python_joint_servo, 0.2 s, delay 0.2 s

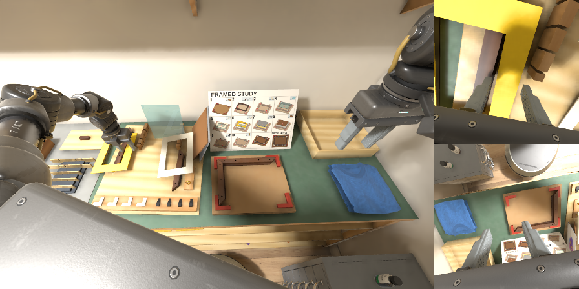R joints 133 24 -114 117 -68 32 157, 450 -170 462, 0 0 -100, -42 91 0, 50. L joints 71 57 -116 53 -46 19 -62, 472 624 49, 3 -8 -100, 39 -92 8, 49. Torso joints 836. Base. Head 20 52. Camera 121 26 765, 58 21 -79, 34 -94 0
right.servo_j([2.314, 0.417, -1.983, 2.043, -1.184, 0.564, 2.734])
right.gripper.move(0.050)
left.servo_j([1.233, 0.995, -2.028, 0.921, -0.807, 0.335, -1.084])
left.gripper.move(0.049)
torso.move(0.836)
base.move(0.000, 0.000, 0.000)
head.move(0.348, 0.907)

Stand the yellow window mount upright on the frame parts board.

left.servo_j([1.221, 0.985, -2.027, 0.907, -0.799, 0.340, -1.083])
head.move(0.347, 0.907)
